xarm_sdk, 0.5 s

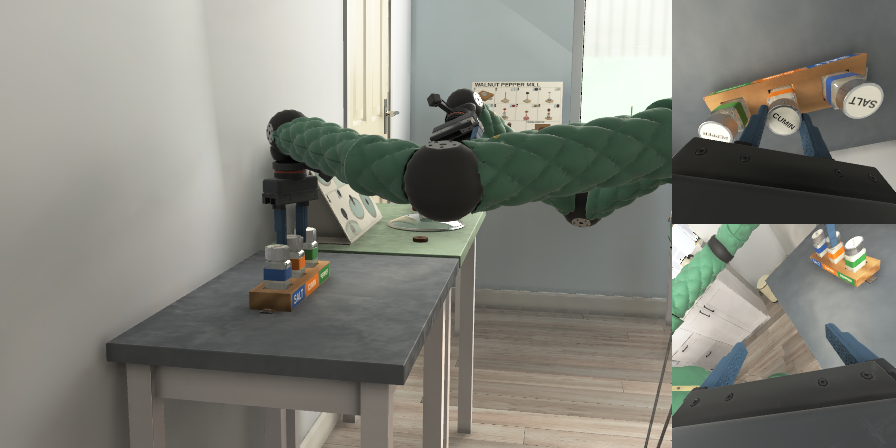R 650 -46 1006, -9 87 -49, 91 -13 -39, 110. L 864 318 869, 0 0 -100, 32 95 0, 44. Camera 112 1831 1188, 39 -90 -17, -92 -40 -1
right.set_servo_cartesian([650.0, -46.2, 1006.2, -141.3, -51.4, 50.1])
right.set_gripper_position(850)
left.set_servo_cartesian([864.2, 318.3, 868.7, -180.0, -0.2, 161.6])
left.set_gripper_position(339)

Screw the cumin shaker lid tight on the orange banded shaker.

right.set_servo_cartesian([650.1, -46.2, 1006.2, -141.3, -51.4, 50.1])
left.set_servo_cartesian([865.0, 317.8, 867.7, -179.9, -0.3, 162.7])
left.set_gripper_position(431)
